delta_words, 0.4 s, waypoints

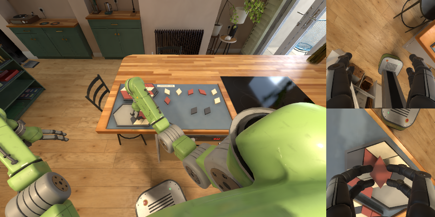R -137 649 443, 0 100 0, -71 0 -70, 27, tips 18 -23 131, 18 20 131, -18 20 131, -18 -22 131. L -544 557 197, 0 100 0, 75 0 67, 126, tips 18 74 147, 18 -74 147, -18 -74 147, -18 74 147. Base. Head -25 53. Camera 710, 0 80 61, 100 0 0

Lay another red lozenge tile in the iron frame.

R left 85 down 8 near 29 ccw 12 close 15t500506497i500491496m500492496r500510496 L right 0 tipaway 0 B500500500
